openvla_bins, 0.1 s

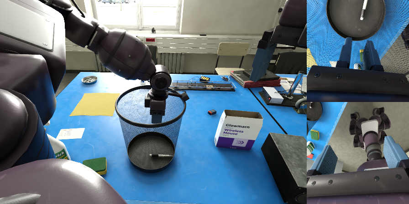R 203 -27 234, 0 82 57, 67 42 -61, 94. L 13 62 656, -4 82 57, -5 57 -82, 25. Camera 638, 0 -82 -57

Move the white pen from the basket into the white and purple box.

128 128 128 128 128 128 255 128 144 137 129 128 129 68
